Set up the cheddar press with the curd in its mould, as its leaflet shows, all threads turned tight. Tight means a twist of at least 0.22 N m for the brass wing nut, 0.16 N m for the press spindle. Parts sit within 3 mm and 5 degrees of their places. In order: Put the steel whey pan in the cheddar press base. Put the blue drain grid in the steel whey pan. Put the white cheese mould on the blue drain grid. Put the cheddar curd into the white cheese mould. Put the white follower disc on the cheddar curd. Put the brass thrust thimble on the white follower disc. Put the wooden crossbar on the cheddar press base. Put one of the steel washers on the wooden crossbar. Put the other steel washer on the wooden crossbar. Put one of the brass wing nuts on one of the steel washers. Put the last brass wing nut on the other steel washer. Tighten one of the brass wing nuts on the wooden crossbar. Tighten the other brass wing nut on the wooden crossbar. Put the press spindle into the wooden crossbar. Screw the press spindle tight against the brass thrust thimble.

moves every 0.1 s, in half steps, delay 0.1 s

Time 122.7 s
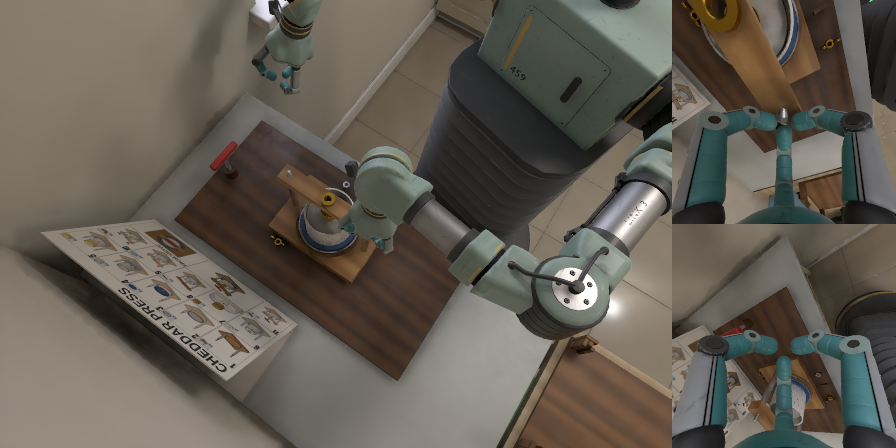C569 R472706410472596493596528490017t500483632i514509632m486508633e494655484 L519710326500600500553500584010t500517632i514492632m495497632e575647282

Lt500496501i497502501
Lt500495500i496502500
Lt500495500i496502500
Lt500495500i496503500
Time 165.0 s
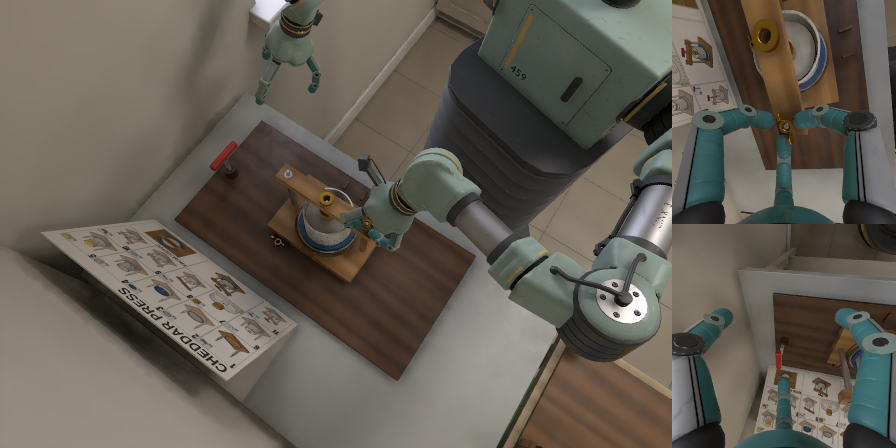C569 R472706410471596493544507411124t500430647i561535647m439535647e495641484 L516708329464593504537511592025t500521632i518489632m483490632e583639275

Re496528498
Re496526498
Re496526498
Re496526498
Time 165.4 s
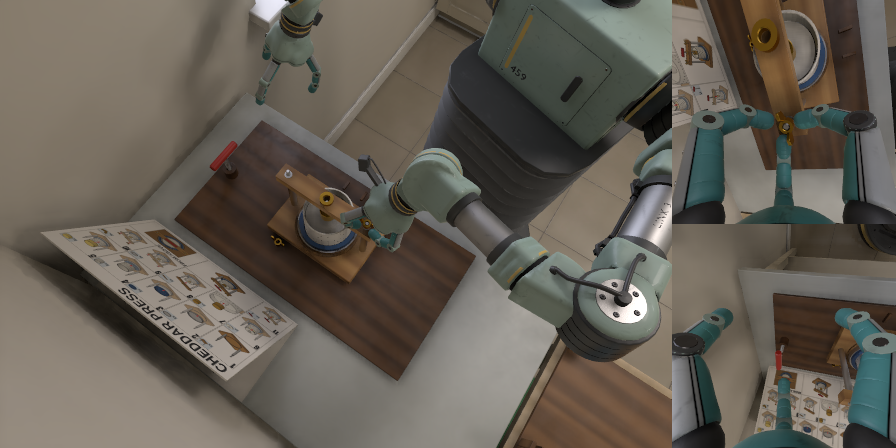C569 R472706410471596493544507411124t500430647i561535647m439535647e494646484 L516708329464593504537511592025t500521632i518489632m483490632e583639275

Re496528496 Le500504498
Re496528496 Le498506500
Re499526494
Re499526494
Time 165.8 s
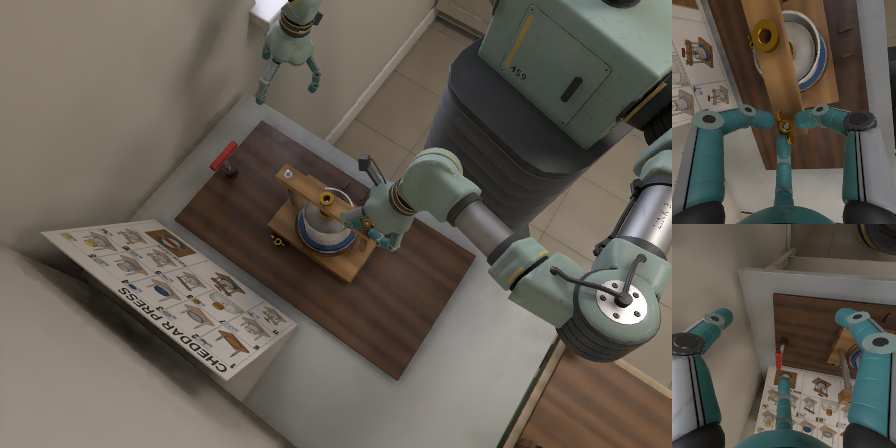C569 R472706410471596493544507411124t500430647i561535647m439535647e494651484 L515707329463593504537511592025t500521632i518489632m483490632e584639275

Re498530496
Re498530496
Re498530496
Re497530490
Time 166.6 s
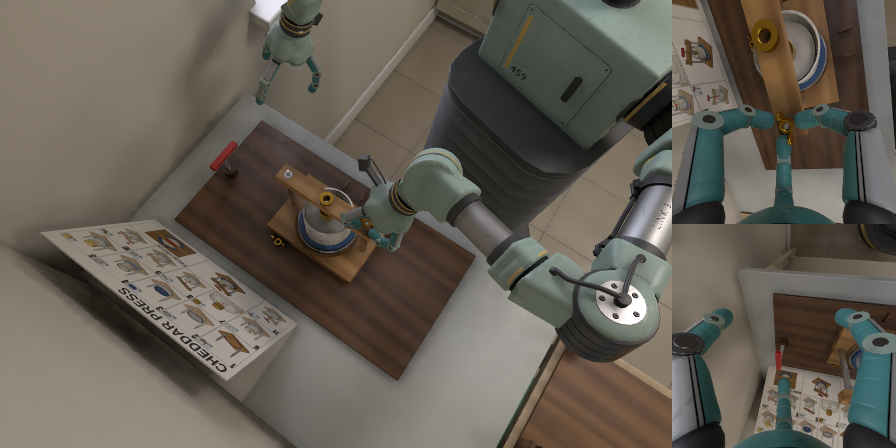C569 R472706410472596493544507411124t500430647i561535647m439535647e494661483 L516708329464593504537511592025t500521632i518489632m483490632e584639275

hold
Re499522492
hold
hold
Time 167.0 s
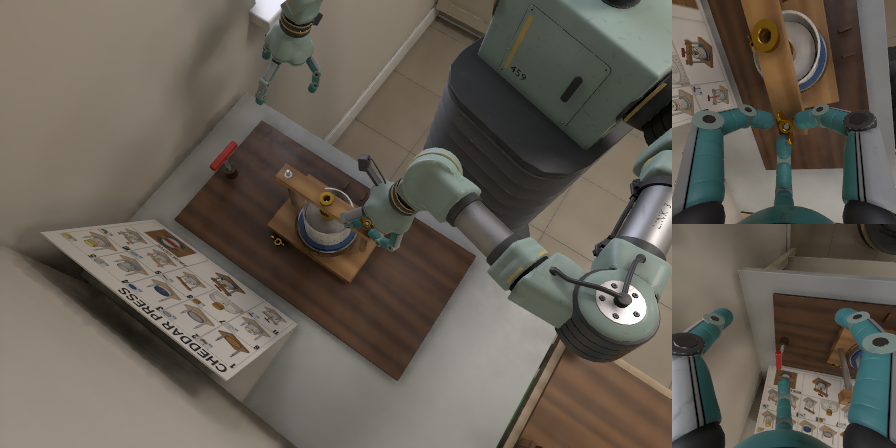C569 R472706410471596493544507411124t500430647i561535647m439535647e494667482 L516708329464593504537511592025t500521632i518489632m483490632e584640275

hold
R502498498t500499500 L504494500t500499500
R493502491502492500500t500491500i508505500m492504500 L502482500496500498500
R480508480504482500500i510506500m490506500 L504464498497496494500
R457520458508464501500t500492500 L509436493499474488500
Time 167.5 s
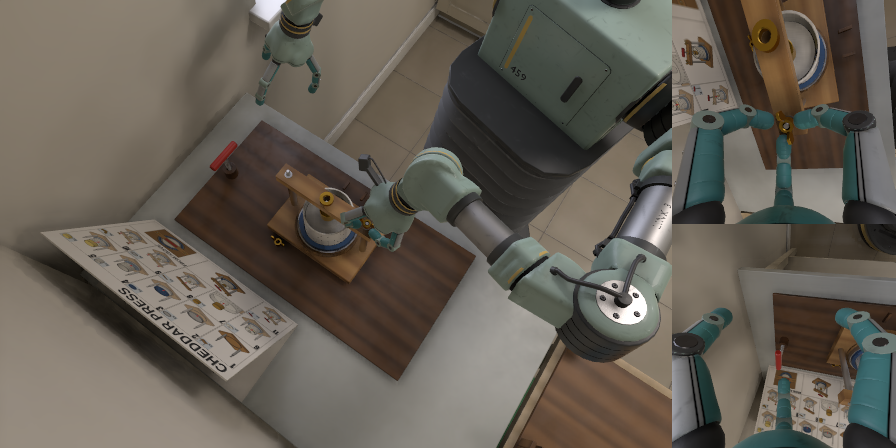C569 R471706410472596493545507411128t500428647i562536647m438536647e494667482 L516707329464593503537511592024t500520632i518489632m483490632e583639275

R437532436510448501500t500495500 L517420485507448485500
R421544413514432501500 L526426478515416487500
R415552396516420503500e460522400 L535446471523396492500
R420558383517412508500e461518390 L539468465526384496500
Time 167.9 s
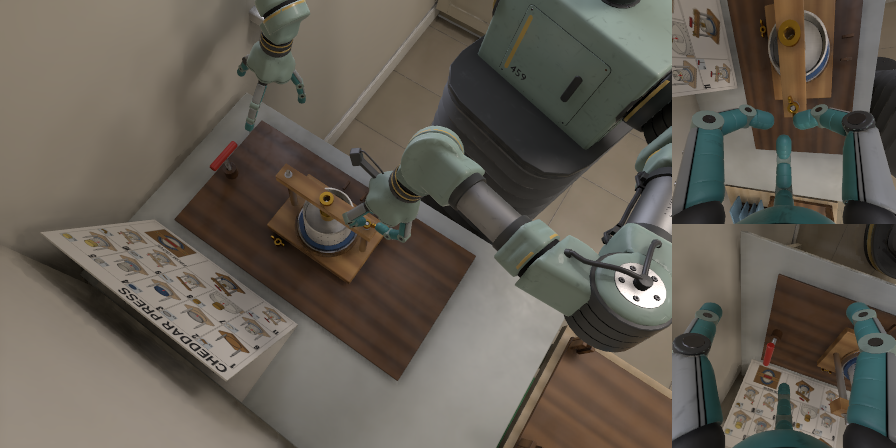C569 R461711400474596491568512428142t500418647i571541647m429541647e490671473 L518695326471596498512506599024t500520632i518489632m483490632e583630277

R431560374517408510500 L541482463528380500500
R453562366515406511500 L543492466528378502500
R474562361515406511500 L543494468528378504500
R498562361513412513500e488520377 L541496467528378506500
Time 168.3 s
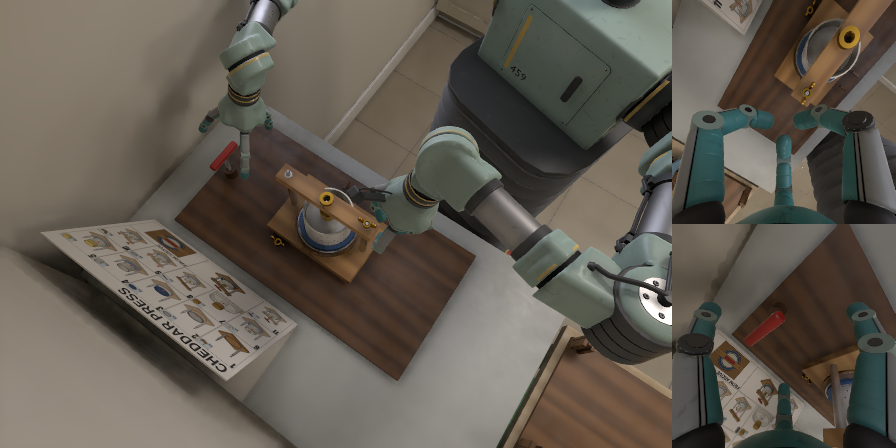C569 R448723379477596488595520475142t500418647i571541647m429541647e483674453 L524692320475597494444490582024t500520632i518489632m483490632e589631273

R517560367513418511500e494514379 L541496467528378506500
R527556376514428505500e500508378 L541498465525378508500
R527554392518436498500 L541498465525378508500
R516546425522458482500 L541498465525378508500
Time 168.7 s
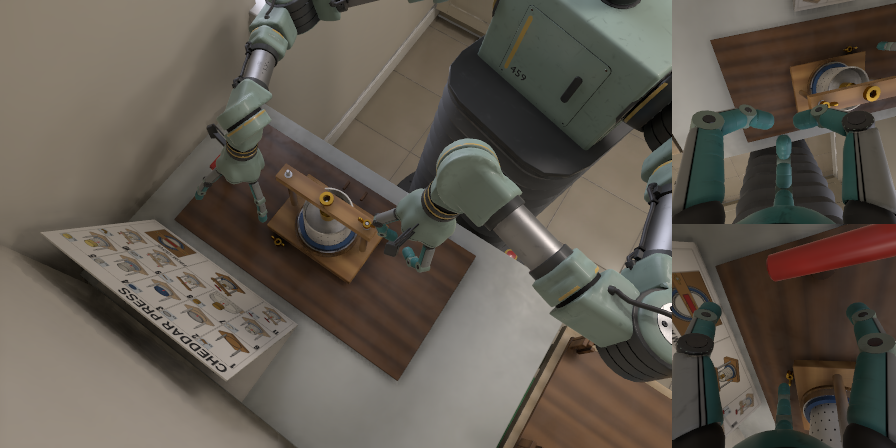C569 R449734355479597485593525527142t500418647i571541647m429541647e482677432 L531691314477597493404478519024t500520632i518489632m483490632e595636269

R508536458524476472500 L541498465527378508500
R501522486523492470500 L539500467525378508500
R502510496516498477500 L539498467525378510500
L539498469525378510500
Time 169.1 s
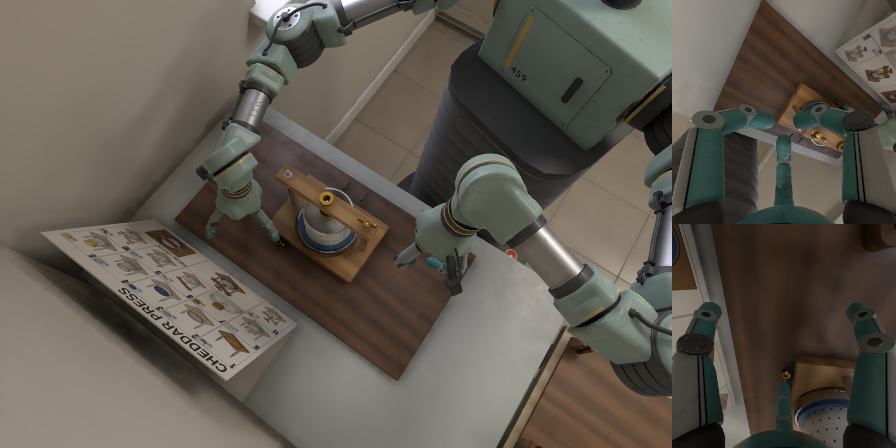C569 R451742345497600497588504548142t500418647i571541647m429541647e484675409 L539692307478597491425477438024t500520632i518489632m483490632e603644264

L541498469525378510500
R504498502500500500500 L541500469523378510500
L539504467523376512500
L539512467523376514500
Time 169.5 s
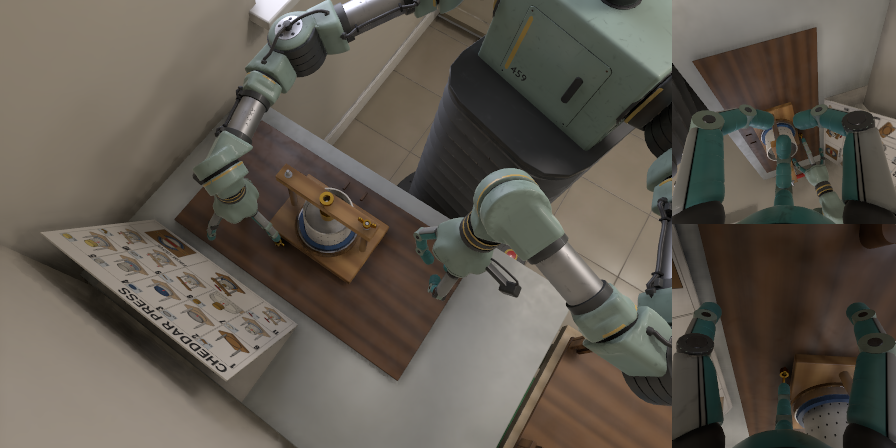C569 R451742345500600499588500548142t500418647i571541647m429541647e485674407 L545691301479597490480485403024t500520632i518489632m483490632e608649262

L539522467523378516500
L537540469519388516500
L532556475517404517500e545562496
L523560484509436515500
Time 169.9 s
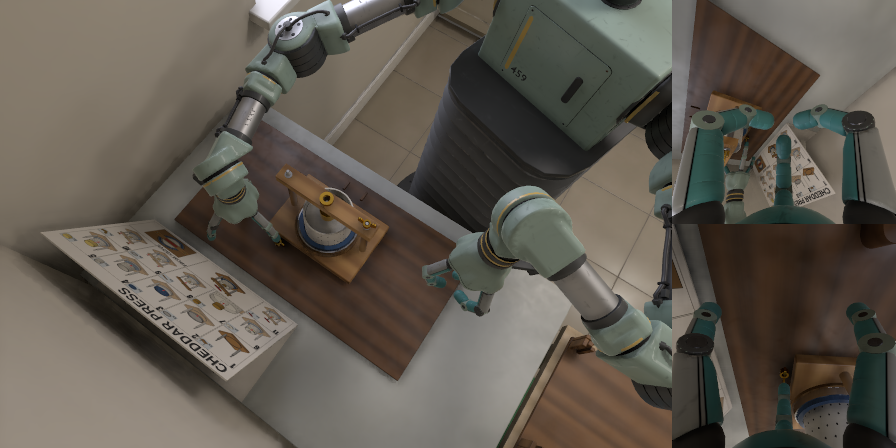C569 R451743345500600499588500548142t500418647i571541647m429541647e485674407 L551695295478597487552500414024t500520632i518489632m483490632e615657260

L513552493503466510500
L506530501
L502512502
hold
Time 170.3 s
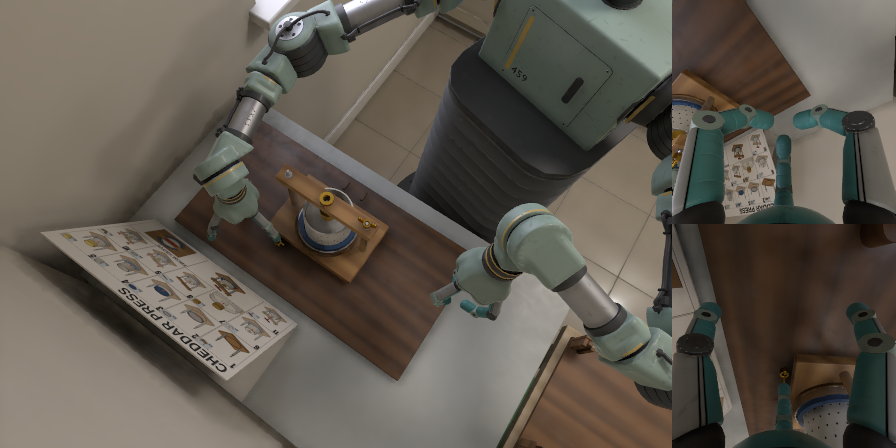C569 R451743345500600500588500548142t500418647i571541647m429541647e485674407 L554705293476596484574508433024t500520632i518489632m483490632e621665259

L500498502500500500500
hold
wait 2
R502496504
L502496504
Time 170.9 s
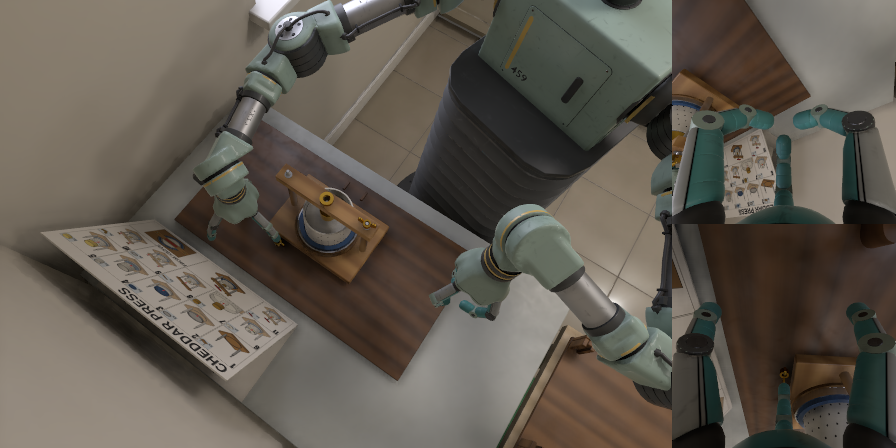C569 R451743345500600499588500548142t500418647i571541647m429541647e485674407 L554706293476596484574508434024t500520632i518489632m483490632e621666259

hold
R502498504
hold
hold
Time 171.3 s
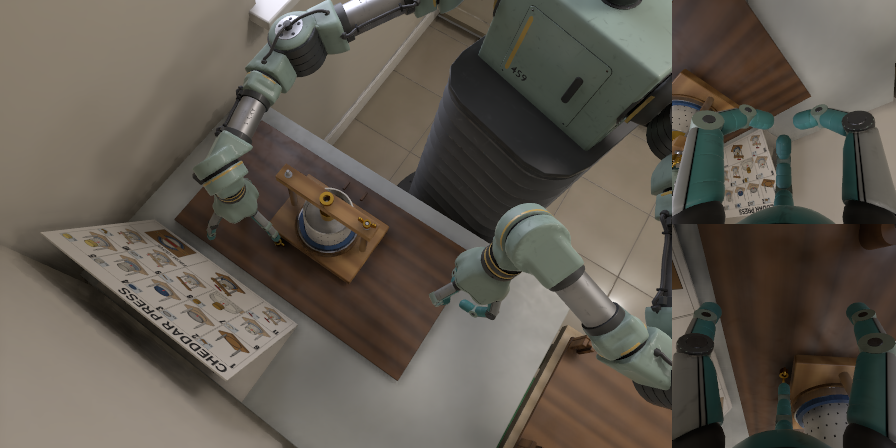C569 R451743345500600499588500548142t500418647i571541647m429541647e485674407 L554705293476596484574508433024t500520632i518489632m483490632e621666259

hold
R504508500
R504520500
R504526500
R502524502502500500500
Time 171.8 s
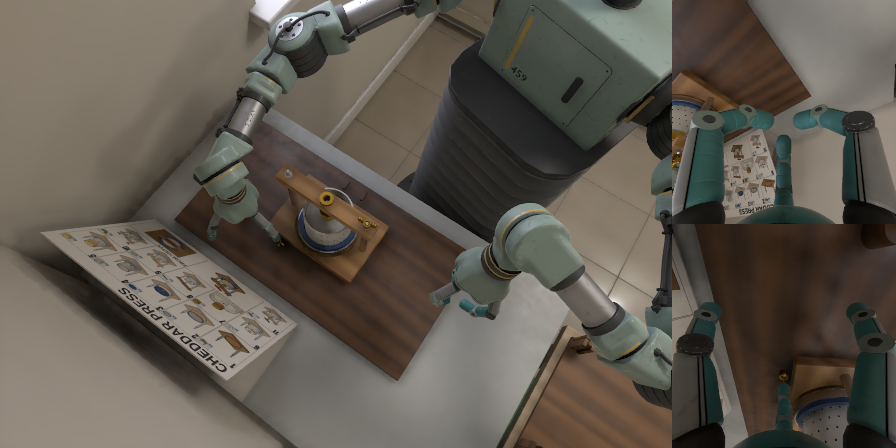C569 R451744345500600499588500548142t500418647i571541647m429541647e485675407 L554705293476596484574508433024t500520632i518489632m483490632e621666259

R502514502
hold
hold
hold
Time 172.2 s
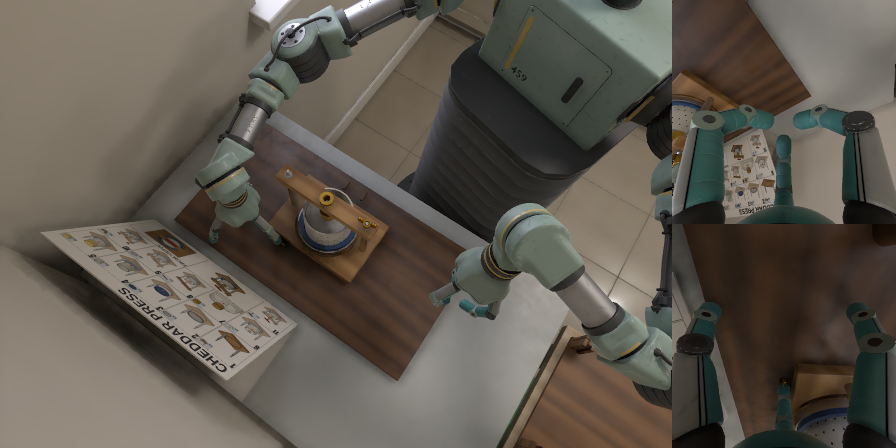C569 R451748345500600500588500548142t500418647i571541647m428541646e486677406 L554705293476596484574508433024t500520632i518489632m483490632e621666259

R498498498
R495498494
R489498487
R483498485m501498501
R479498482
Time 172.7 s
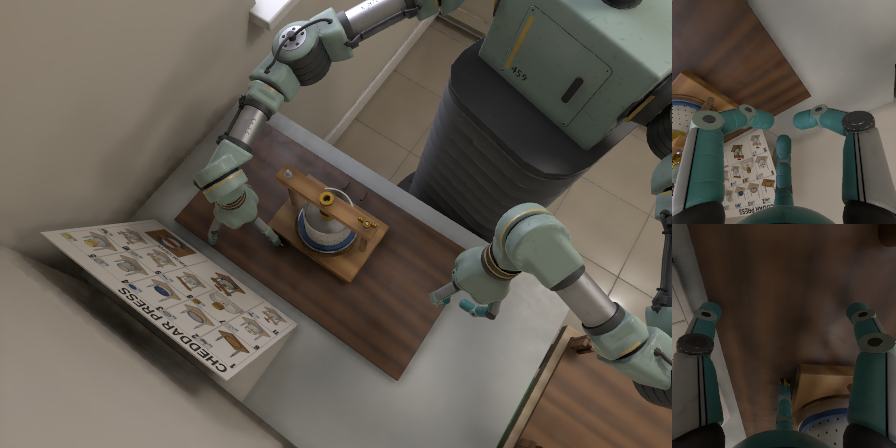C569 R450748344501600500588499548142t500418647i571541647m428543646e487677403 L554705293476596484574508433024t500520632i518489632m483490632e621666259

R479498482m502497501
R485498485
R491498489
R496498496500500502500m502496502 L500498502
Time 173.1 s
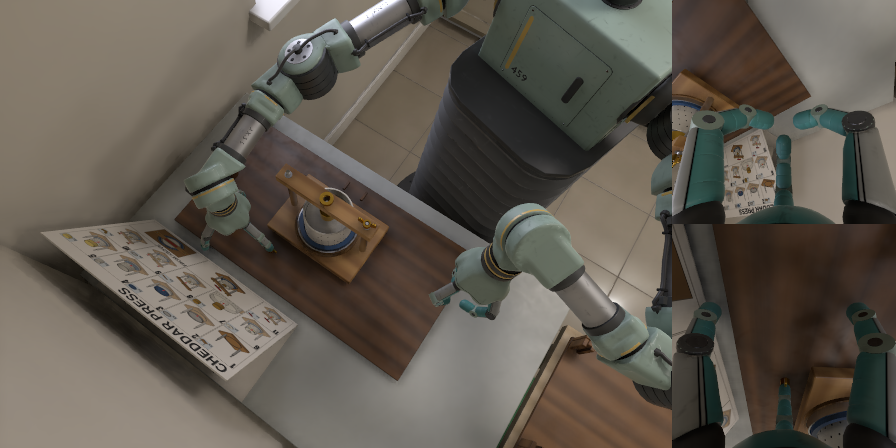C569 R446748340501600500588499548142t500418647i571541647m428542646e490675394 L554705293476596484574508433024t500520632i518489632m483490632e621666259

hold
hold
hold
R504482504t500502500i499499500m502497501
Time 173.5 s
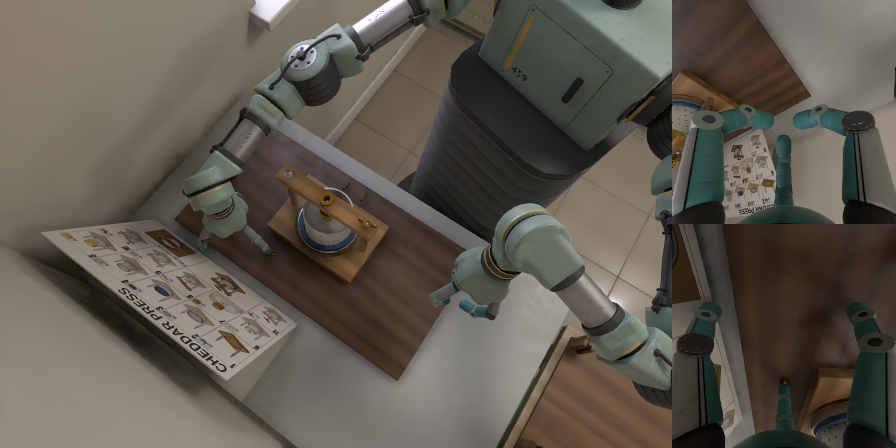C569 R445748339501600500588499548142t500418647i571541647m428541647e491674391 L554705293476596484574508433024t500520632i518489632m483490632e620666259

R504468504t500510499i491495500m501499500
R504458504t500512500i490494500
R506462504t500510499i490494499
R508474503500498500500t500508500i491495500
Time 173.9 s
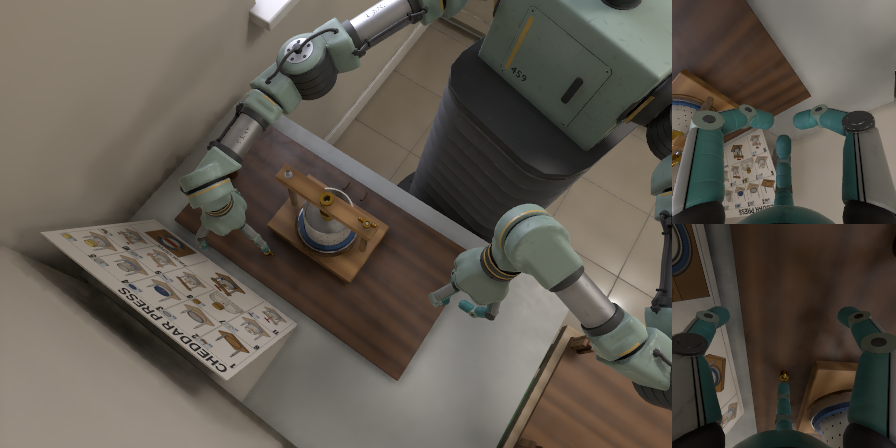C569 R445742339500600500588500548132t500429647i561535647m430540647e489672394 L554706293476596484574508433024t500520632i518489632m483490632e620666259

R510486501500496500500t500506500i490494500
R512494499500494500500t500505500i489494500
R512496499500494500500t500504500i490494500m500501500
R512498499500492500500t500505500i490494500
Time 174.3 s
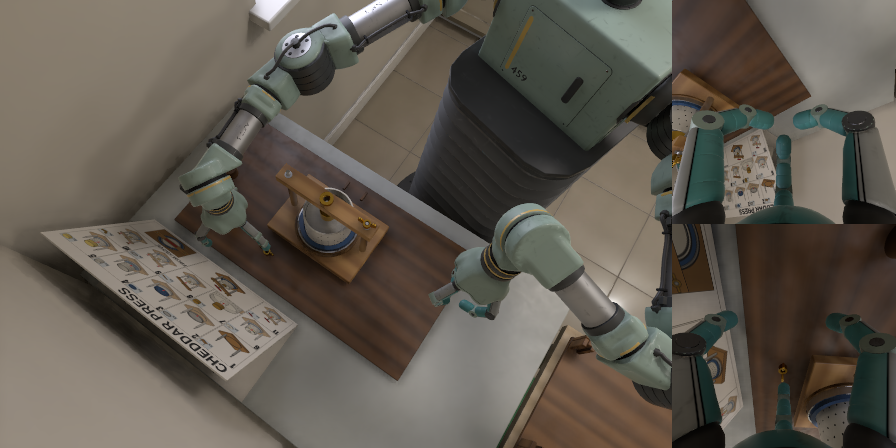C569 R446741339500600500587500550120t500436647i550529647m429540647e489671395 L554705293476596484574508433024t500520632i518489632m483490632e620666259

R514498497500492500500t500505500i490494500
R516498497500490500500t500505500i490494497
R518496496500490500500t500505500i490494493
R518496496500488500500t500505500i490494489
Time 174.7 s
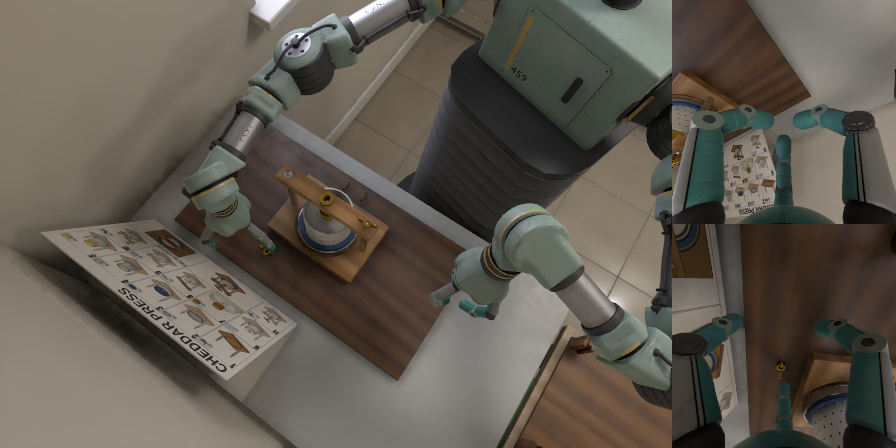C569 R448741338500600500584500555107t500442647i538522645m429541647e489671395 L554705293476596484574508433024t500520632i518489632m483490632e620666259

R519496494498488500500t500505500i489494489
R519496494498488500500t500505500i490494492
R521498494498488500500t500505500i490495496
R521496494500486500500t500505500i492495499
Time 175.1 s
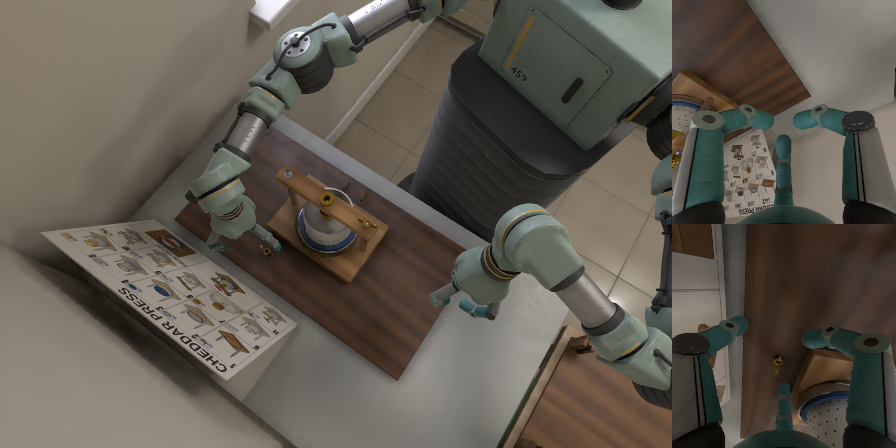C569 R451741336500600500579500561093t500448647i525515633m429541647e488672396 L554705293476596484574508433024t500520632i518489632m483490632e620666259

R521496494500486500500t500505500i495497500
R521496494500486500500t500507499i496498500
R521496492500486500500t500511492
R521498494500486500500t500512490
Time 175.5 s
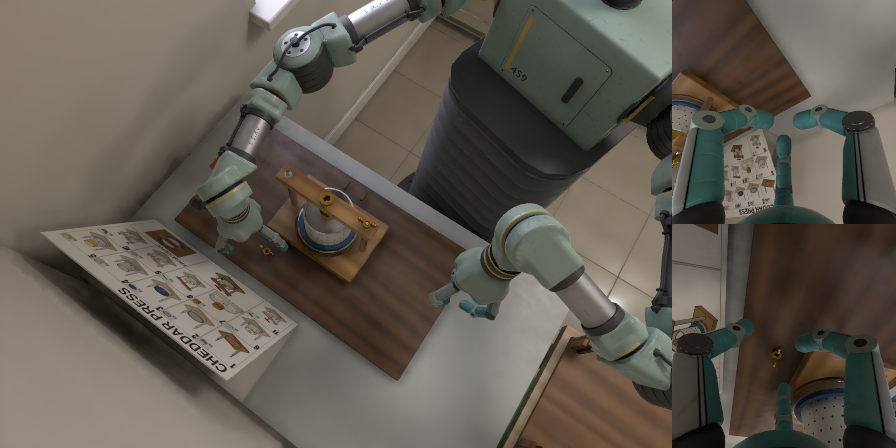C569 R454741334500600500573500568081t500457645i518511633m429541647e488672396 L554705293476596484574508433024t500520632i518489632m483490632e621666259

R521498492500486500500t500512488
R521498494500486500500t500511492
R521496494500486500500
R519496494500488500500
